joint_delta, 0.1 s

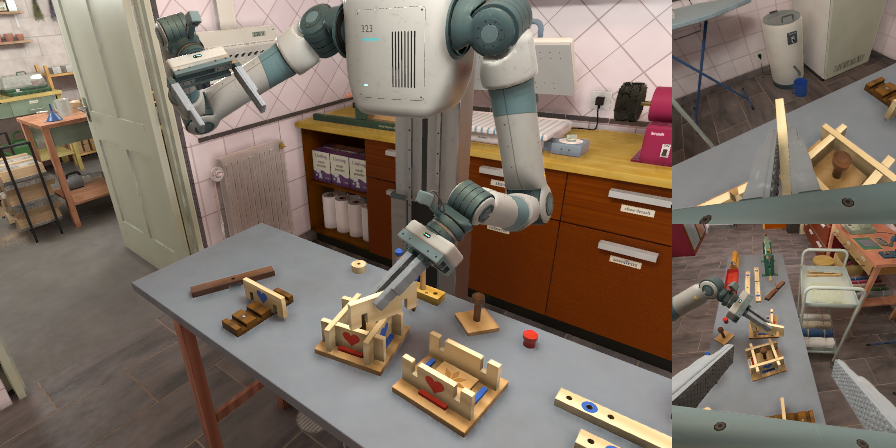R joints 43 47 -17 128 -82 84 -6, 499 -159 1302, 17 77 -62, 95 -30 -11, 128. L joints -12 12 2 129 -148 64 -21, 517 202 983, 72 -38 -58, -46 -89 1, 11. Torso joints 916. Base. Camera 1122 599 1491, -70 -57 -43, -60 80 -7

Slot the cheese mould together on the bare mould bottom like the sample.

R500500500500500500500500 L465471558510447473537489 B500500500
